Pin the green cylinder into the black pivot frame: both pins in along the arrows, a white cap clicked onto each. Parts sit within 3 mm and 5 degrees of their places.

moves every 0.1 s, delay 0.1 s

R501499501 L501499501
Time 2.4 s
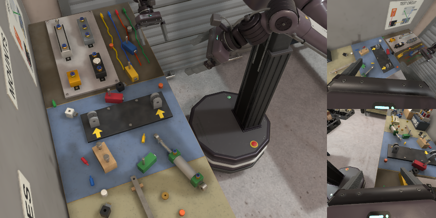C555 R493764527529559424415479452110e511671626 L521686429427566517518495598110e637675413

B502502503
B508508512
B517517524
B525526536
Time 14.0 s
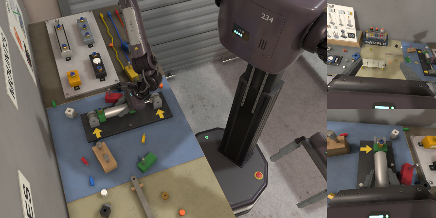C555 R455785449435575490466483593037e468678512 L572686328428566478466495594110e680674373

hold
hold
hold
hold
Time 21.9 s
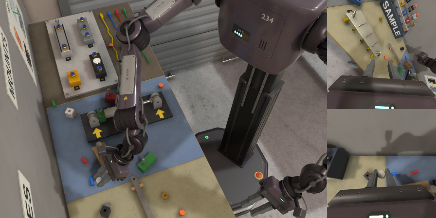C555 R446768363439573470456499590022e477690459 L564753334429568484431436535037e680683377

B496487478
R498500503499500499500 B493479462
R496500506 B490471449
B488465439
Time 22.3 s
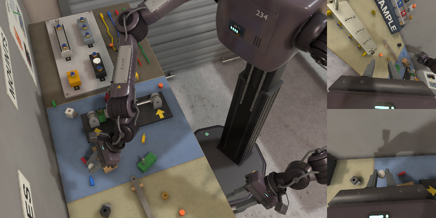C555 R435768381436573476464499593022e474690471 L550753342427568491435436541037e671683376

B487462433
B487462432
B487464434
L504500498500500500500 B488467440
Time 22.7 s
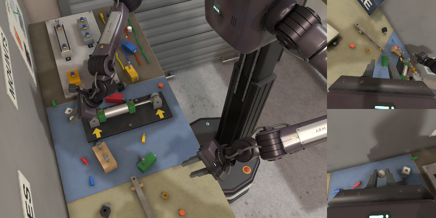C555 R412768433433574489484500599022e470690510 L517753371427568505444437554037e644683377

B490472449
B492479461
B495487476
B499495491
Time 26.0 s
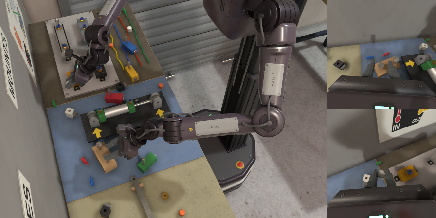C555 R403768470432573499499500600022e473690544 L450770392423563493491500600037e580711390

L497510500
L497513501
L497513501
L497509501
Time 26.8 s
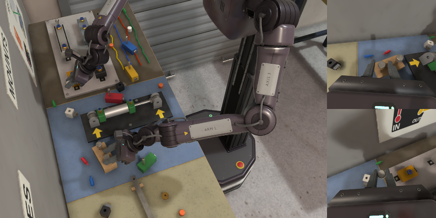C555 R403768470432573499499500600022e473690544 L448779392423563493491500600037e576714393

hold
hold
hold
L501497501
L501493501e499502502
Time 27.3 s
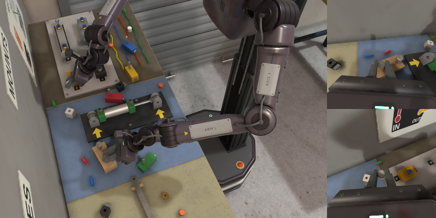C555 R403768470432573499499500600022e473690544 L448779392423563493491500600021e576714393

L501486501
L501480501
L501473500
R502499502499500500500 L501468501
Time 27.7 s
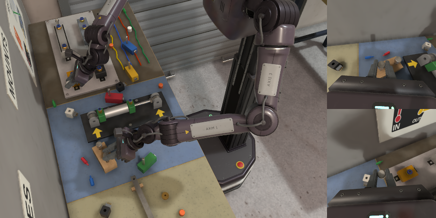C555 R403768470432573499499500600022e473690544 L448774392423563493491500600021e577713392

R507500504497501499500 L504468504503499500500
R515501507493502497500 L508471507507497500500
R527503511488504494500 L516478513512494500500
R537504515483506491500 L522485519518492499500
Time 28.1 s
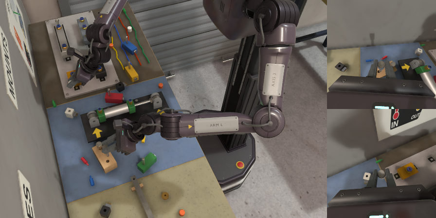C555 R406768471434575496500505600022e473691548 L449761393423564495489495599021e580710388

R547505518478507487500 L528493524523490499500
R553506518475508485500 L532498526526488498500e523506509
R555506516475510483500 L534503527528487497500
R555506513476510481500 L533506527528486496500
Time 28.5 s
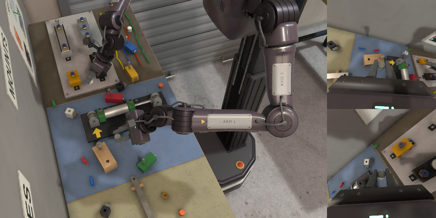C555 R423770477444581481512531594022e479695569 L460757401425565503476468592021e591711389

R553506510477510479500 L532508527528486494500
R551506508479510478500 L531510526528486494500
R551506506480510477500 L531513526528486493500
R551505503481510476500e516497522 L531514527528486492500
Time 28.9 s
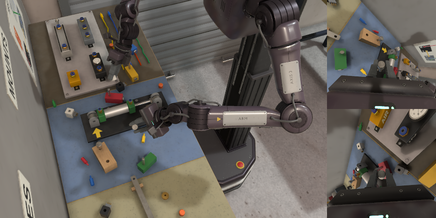C555 R450773482466583455543556571022e489696587 L476760414428567518453434558021e602712394

R549504501483509474500 L531516527527486491500
R548505499485508473500 L530519526526486490500
R545505496486508474500 L529522526526487488500e515507520
R541506494488507476500 L528524526525487488500
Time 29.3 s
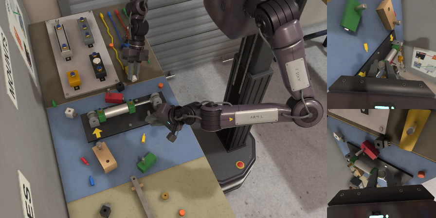C555 R472775483490577437573549548022e496695595 L490768426432567531434426515021e612714401

R533510492491505479500 L524524524522488489500
R526514491494503484500 L520524523519490490500
R517516492497502491500 L514522519514493492500
R510516493499501496500 L508518515509496495500
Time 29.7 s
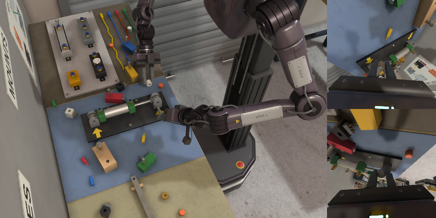C555 R487780479507567426589529535022e500699595 L500779436438566542423441478021e617716409

R504512495 L503512510504498498500
R502508497500500500500 L500506506
R502504499 L500502503
hold
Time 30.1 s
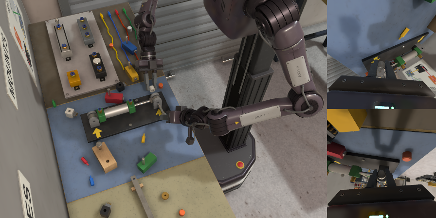C555 R489786476509566425591526534022e501703592 L502785441439565545421446470021e617718413

hold
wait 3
L500500500
hold
hold
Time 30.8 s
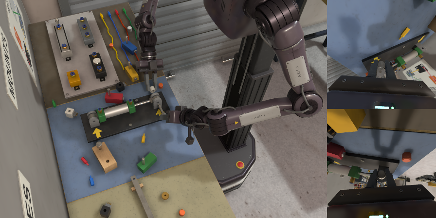C555 R489786476509566425591526534022e501703592 L502785441439565545421446471021e616719413

hold
L501499501
L500499502
L499499505
L498499506
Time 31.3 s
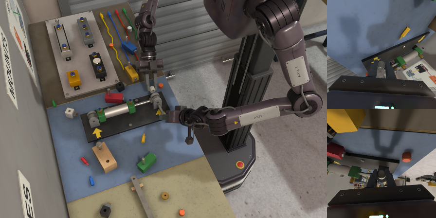C555 R489786476509566425591526534022e501703592 L502786442439565545421446471021e616719413

R500500499 L498499506
L499499507
L499499506
R501499500 L500499504500500500500
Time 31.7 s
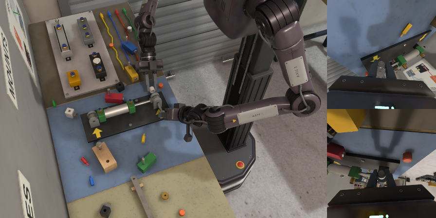C555 R489786476509566425591526534022e501704592 L501785444439565545421446471021e616720414

hold
hold
hold
L500499501
R501499499 L500499502
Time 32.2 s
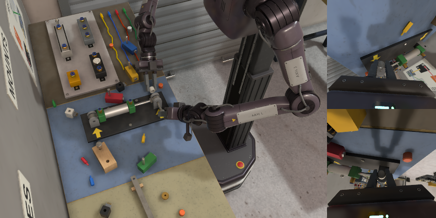C555 R489786476509566425591526534022e501704592 L500785445439566545421446471021e615720414

R502499499 L499499506
R502500498 L497499509
R502500497 L496499512
R502500496 L495499515
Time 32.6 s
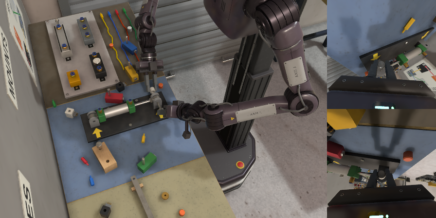C555 R490786475509566425591526534022e501704591 L499785448439566545421446471021e615721415

R503499495 L494499516
R504499495 L495499514
R504499493 L496499511
R504499492 L497499509
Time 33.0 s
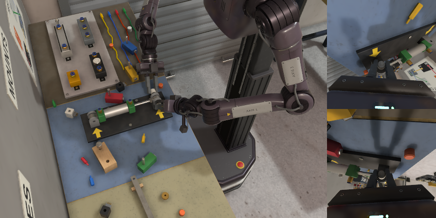C555 R491786473509566425591526534022e501705590 L497785454439566545421446471021e613723418

R504500492 L498499507
R504500493 L499499506
R504499493 L498499507
R505499491 L497499509
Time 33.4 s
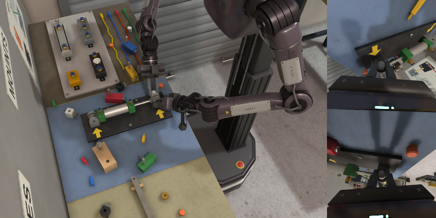C555 R491786470509566426590526534022e501707588 L496785456439566544421446472021e612723419

R505499490 L497499511
L496499512
R505499489
hold
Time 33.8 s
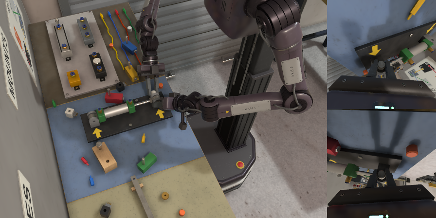C555 R491786470508567426590526534022e501707588 L496785456439567543421446471021e612724419

R506499489
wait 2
R505499491 L497499510
R504499493 L498499509
R503499496 L499499506
R502499499 L500499504
R501499502 L501499502
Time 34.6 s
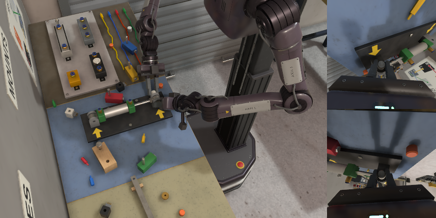C555 R491786470508567426590526534022e501707588 L496785456439567544421446471021e612724419

R500499504 L501499501e499502503
L501499500
hold
hold
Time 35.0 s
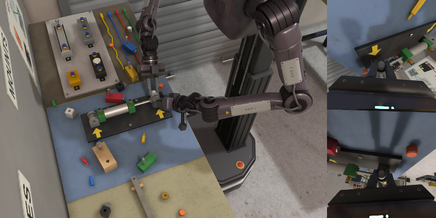C555 R491786470509566426590526534022e501707588 L496785456439566544421446471021e613724420

R501499501
hold
hold
hold
R501499500
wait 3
R501499500500500500510 L501500501500500500510
hold
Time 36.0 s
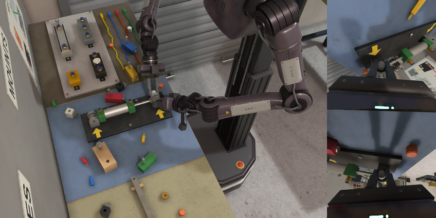C555 R491786470508566426591526534022e501707588 L496785456439566544421446471021e613724420

hold
hold
L501499500
R501500501
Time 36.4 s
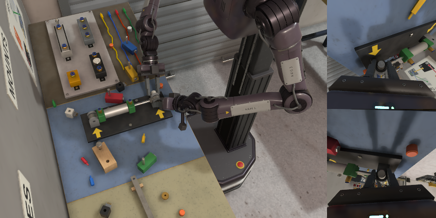C555 R491786470509566426591526534032e501707588 L496785456439566545421446471031e612724420

R501500502
R499498505 L503498499
R498494510 L505495496
R497491516500500502500 L506490492499501501500
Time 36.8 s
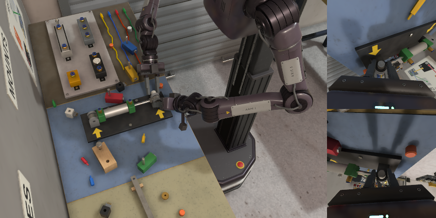C555 R491786471509566426591526534032e501706589 L496785456439566544421446471031e613724420

R496489523501500505506 L504487487496503503506
R492489533503499510500 L498487481492505506500
R488490542505497516500 L490487477487508508500
R485493550508496523500 L480488475481512511500
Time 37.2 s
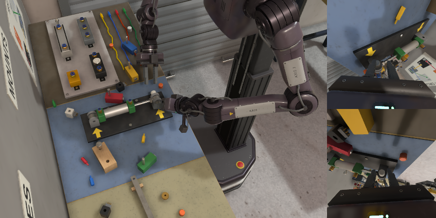C555 R489781482503569427588533535032e502698597 L497780450438566543422441478031e615721415

R485495556510495528500 L473489474477514513500
R484496559513494529500 L470490474475515513500
R484498561515493529500 L469490474474516513500
R484499561516493528500 L469490473473516512500
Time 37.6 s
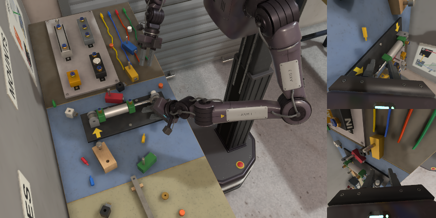C555 R481779510476577441563559551038e507682610 L484775437433566533437425522037e607720407

R484499560518493527500 L469490473473515511500e476498486
R485499560520493526500 L469489473473515510500e476498488
R485499561522493525500 L469489474472516510500
R484499562524494523500 L470490473471516509500
